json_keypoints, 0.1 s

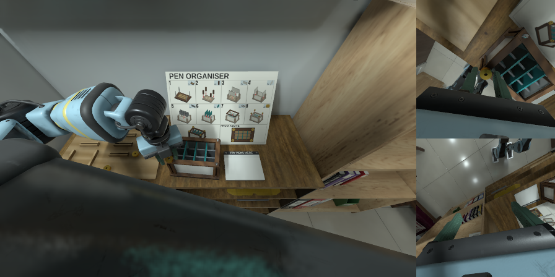R 290 -321 359, 0 0 -100, 0 100 0, 110. L 331 204 121, 0 0 -100, 65 -76 0, 35. Base. Head 15 53. Camera 142 19 541, 58 15 -80, 26 -97 0
{"right": {"points": [289.6, -320.5, 479.3, 289.6, -385.5, 359.3, 289.6, -255.5, 359.2]}, "left": {"points": [331.3, 205.0, 240.7, 349.1, 183.6, 120.7, 313.0, 225.4, 120.6]}, "base": [0.0, 0.0, 0.000], "head": [0.260, 0.931]}

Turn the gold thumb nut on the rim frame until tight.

{"right": {"points": [289.6, -320.6, 479.3, 289.7, -385.5, 359.3, 289.7, -255.5, 359.4]}, "left": {"points": [331.8, 205.6, 241.0, 356.2, 193.5, 120.9, 305.6, 215.7, 121.1]}, "base": [0.0, 0.1, 0.000]}
